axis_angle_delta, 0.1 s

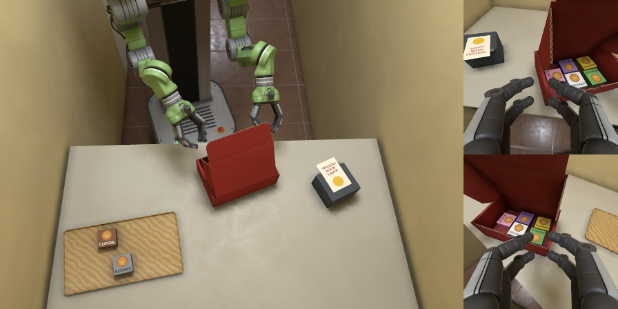R 533 -102 157, 73 28 -62, 40 -91 7, 22, tips 19 -19 146, 18 19 147, -18 19 147, -18 -19 146. L 546 150 131, 76 -16 -63, -18 -98 2, 22, tips 18 19 146, 18 -19 146, -18 -19 147, -18 19 147. Base. Camera 1113 -237 1288, -40 18 -90, 33 94 5

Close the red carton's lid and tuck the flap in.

right position: -1.3 1.5 5.3; rotation: -0.97 -0.14 0.21 7.3; gripper: 1.5; thumb: 0.0 0.4 0.0; index: 0.0 -0.5 0.0; middle: 0.0 -0.5 0.0; ring: 0.0 0.4 0.0
left position: 4.2 2.7 0.1; rotation: -0.48 0.40 0.78 6.4; gripper: 2.2; thumb: 0.0 -0.1 0.0; index: 0.0 0.0 0.1; middle: 0.0 0.0 0.0; ring: 0.0 0.0 0.0
base: 0.0 0.0 0.0
